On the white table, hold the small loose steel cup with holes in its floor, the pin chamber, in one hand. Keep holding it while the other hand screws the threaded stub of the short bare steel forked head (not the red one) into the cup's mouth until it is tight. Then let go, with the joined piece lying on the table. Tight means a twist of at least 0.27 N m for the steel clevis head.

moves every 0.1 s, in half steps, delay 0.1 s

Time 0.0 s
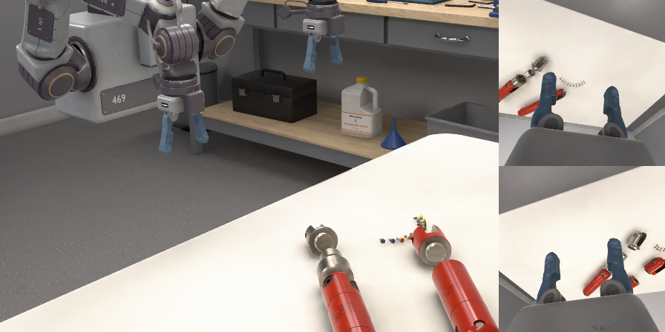C520 R464618607500600500571500571072e409539625 L532599667500600500571500571072e504538720

hold
B504501500
B515505500
B529509500
B542513500
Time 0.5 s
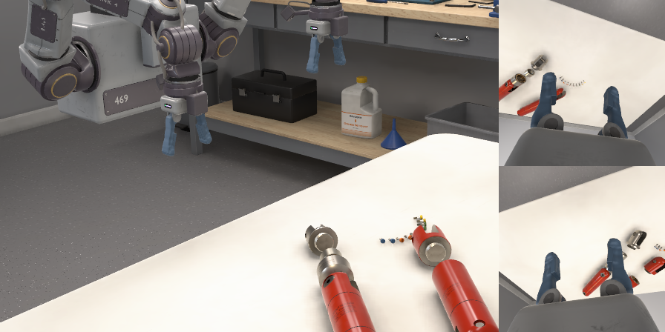C520 R469619604500600500571500571072e415539622 L537599665500600500571500571072e510538717

B551515501
B555516501
B554516500
B548514500
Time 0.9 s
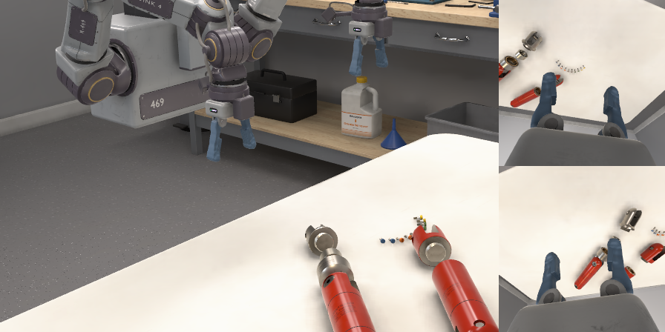C520 R488618594500600500571500571072e431539613 L556599654500600500570500571072e526538709

B538511500
B525508500
B510504500
hold
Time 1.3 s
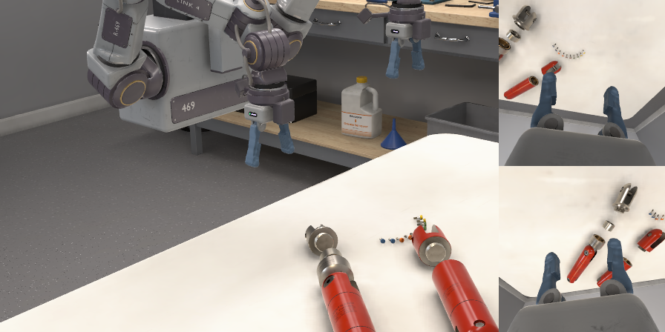C520 R503618586500600500571500571072e448539605 L570598647500600500570500571072e542538700

hold
hold
hold
hold
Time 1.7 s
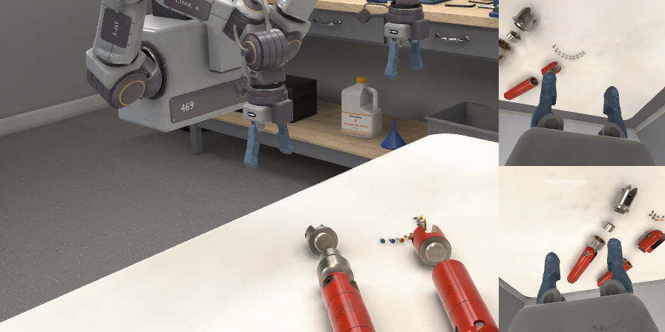C520 R501618587500600500571500571072e447539605 L569599647500600500570500571072e542538700

hold
hold
hold
R502502501500496500500 L498502499500502500500
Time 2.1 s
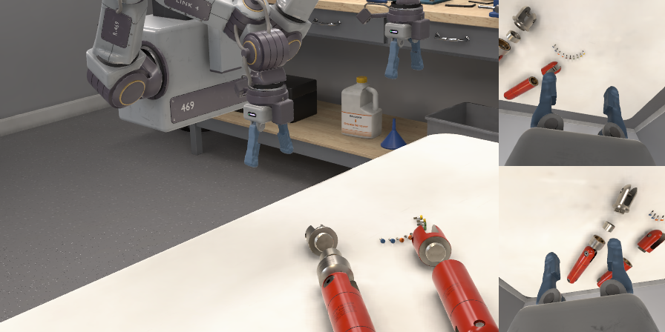C520 R501618587500600500571500571072e447539605 L569599647500600500570500571072e542538700

R503504499500492500500 L495506497500504500500
R509510501500476500500 L486514492500510500500
R515516502500458500500 L475524484498518499500
R523528505500432500500 L459540475497526498500
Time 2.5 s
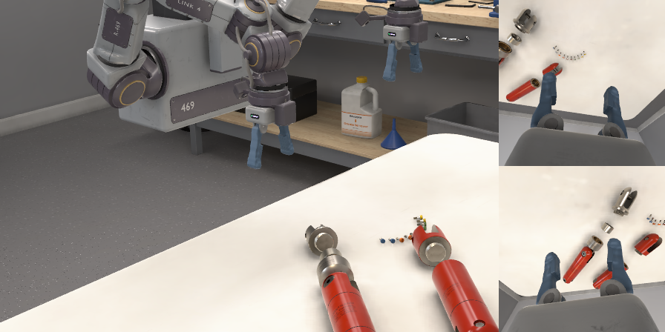C520 R503620587500600500561500579072e449540605 L567601646500600500574500567072e542539700

R530538505500412500500 L446558466495534497500
R537550504500394500500 L435574457492538495500
R543556506500382500500 L426584452488540493500
R545562507501376498500 L421590448485540493500
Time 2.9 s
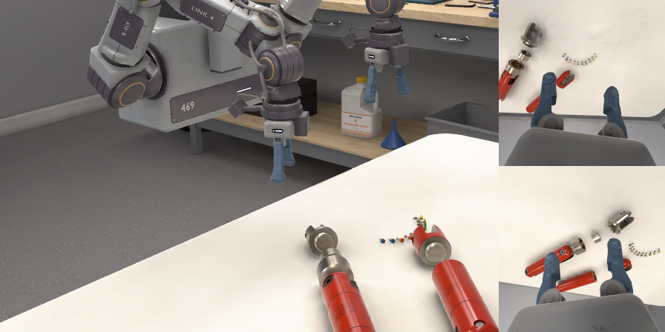C520 R509628588499600500504500600072e458542607 L557613639503600496587499549072e546542698

R547564508501374498500 L419592449484540495500
R546566505499374497500 L417594448482538496500
R546566505499374497500 L417594448480536497500
R545564507499374497500 L419594449480530497500
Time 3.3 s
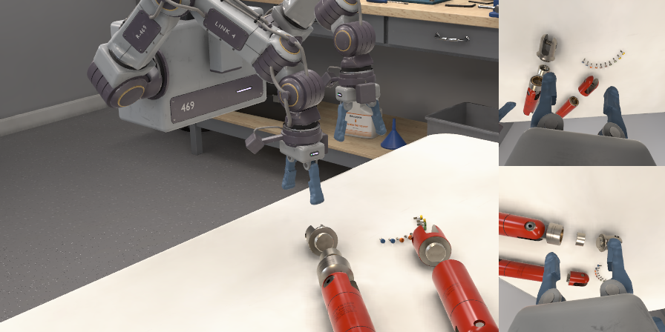C520 R517640589500600500433499574072e469548609 L542630630505599486596499528072e547547690

R545564507498378499500 L421594448480522497500
R542564508498392499500 L425594451480514497500
R539564506500408500500 L432592458482508498500e487560430
R530558505501432498500 L446584466487502499500
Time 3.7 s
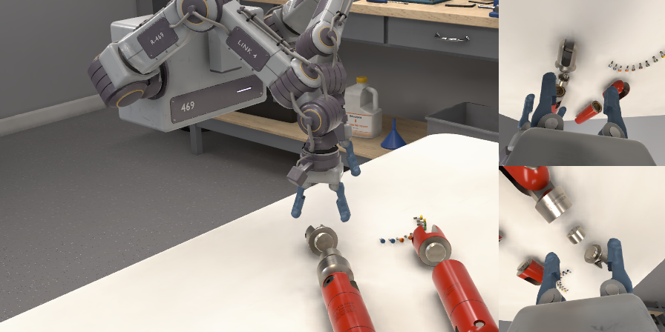C520 R525651590499600500401499515072e479557613 L529646621505597475598500517072e545556678

R522550502501454498500 L461574476489500498500
R513538501499476497500 L476558485
R509528501 L488544493496500500500
R504518500 L495526497
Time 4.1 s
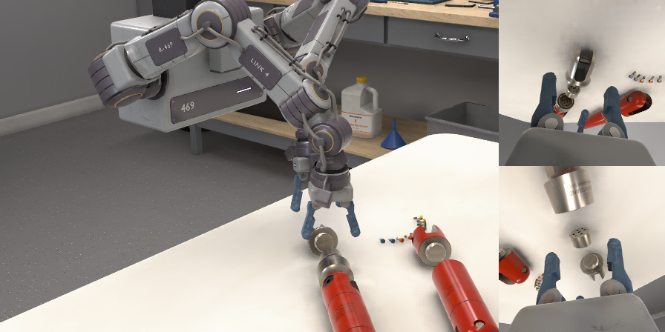C520 R528659591500600500400500494072e483563613 L524658618505595470598500517072e543563670

L500514500
R500504500 L501506498
hold
hold
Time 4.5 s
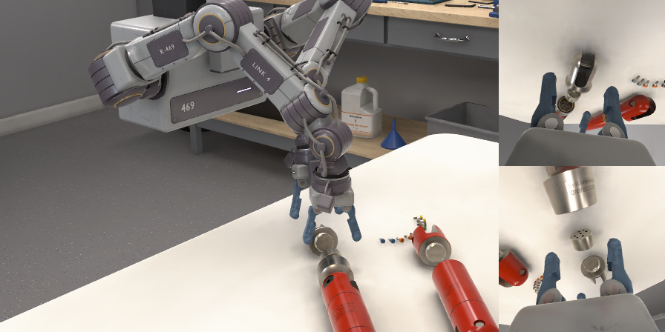C520 R528660591500600500400500494072e484564612 L524659618505595470599500517072e543565670

hold
R501506498500500500484 L501506498500500500488
R499514497 L501514494
R500530496 L503528488
R500544496 L503542483
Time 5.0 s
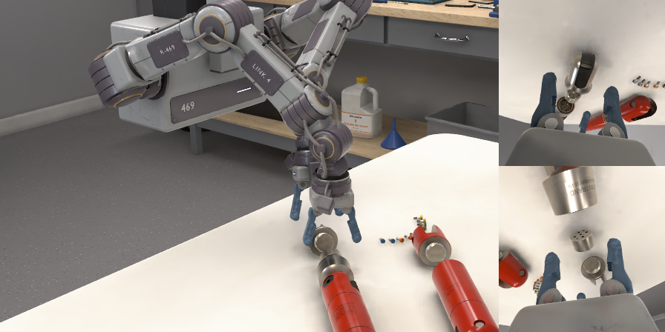C520 R528661590500600500400500494067e484566612 L524661617505595470599500517067e543567668

R502554497 L504550482
R501554498 L503552480
R500544500 L502542485
R500530500 L502528489
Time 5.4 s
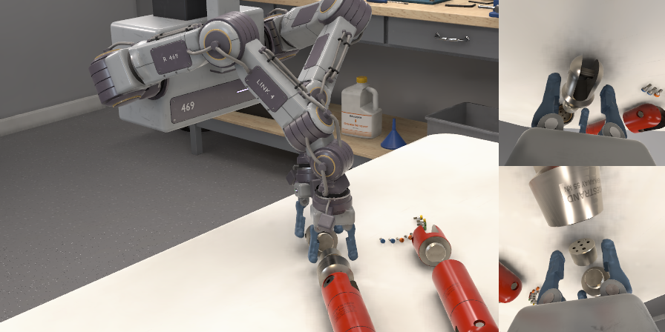C520 R528671590500600500400500494056e487573611 L525670614505595470599500517060e542574665

R500516500 L500514496
hold
hold
R500500500500500500460 L500500500500500500460
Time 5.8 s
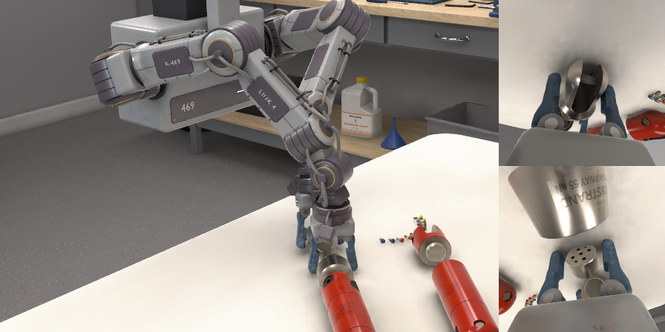C520 R528673590500600500400500494056e487575610 L525672613505595470599500517060e542575664

R500500500500500500460 L500500500500500500460
R500500500500500500460 L500500500500500500460
R500500500500500500460 L500500500500500500460
R500500500500500500460 L500500500500500500460
